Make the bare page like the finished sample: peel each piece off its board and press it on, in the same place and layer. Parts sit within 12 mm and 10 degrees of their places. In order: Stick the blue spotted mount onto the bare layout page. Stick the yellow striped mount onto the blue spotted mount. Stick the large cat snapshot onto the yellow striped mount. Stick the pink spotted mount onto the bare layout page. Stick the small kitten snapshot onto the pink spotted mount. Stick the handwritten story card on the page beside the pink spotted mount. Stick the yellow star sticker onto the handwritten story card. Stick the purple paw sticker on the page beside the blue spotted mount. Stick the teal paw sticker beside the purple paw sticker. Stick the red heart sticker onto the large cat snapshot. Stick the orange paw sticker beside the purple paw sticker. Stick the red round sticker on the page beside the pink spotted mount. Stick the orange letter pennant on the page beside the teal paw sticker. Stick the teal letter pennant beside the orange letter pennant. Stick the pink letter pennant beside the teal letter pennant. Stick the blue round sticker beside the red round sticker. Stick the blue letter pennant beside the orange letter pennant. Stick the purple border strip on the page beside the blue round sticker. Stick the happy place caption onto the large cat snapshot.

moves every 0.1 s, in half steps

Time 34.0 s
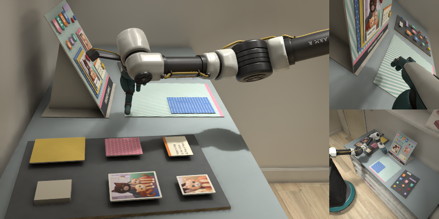C523 R476612518500600500493500600096t515464606i521630607m504630609r487631605l469625583e559574508

B520500510
B514500507
hold
B505498502
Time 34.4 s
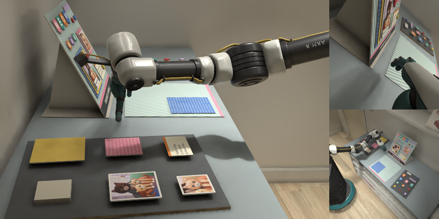C523 R472612508500600500491500600096t515464606i521630607m504630609r487631605l469625583e555574500

B512494505
B523489509
B533485513
B541481515
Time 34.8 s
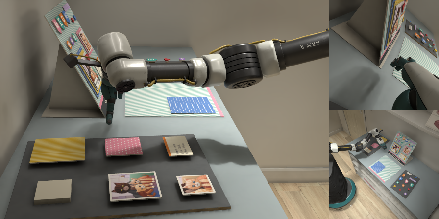C523 R464612499500600499489500599096t515464606i521630607m504630609r487631605l469625583e546574491

B544480517
B544480517
B540482516
B533484513
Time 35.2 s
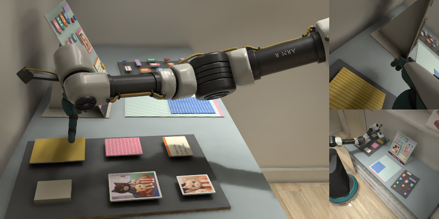C523 R445613476500600500484500599096t515464606i521630607m504630609r487631605l469625583e529574473

B524489510
B513494505
hold
hold
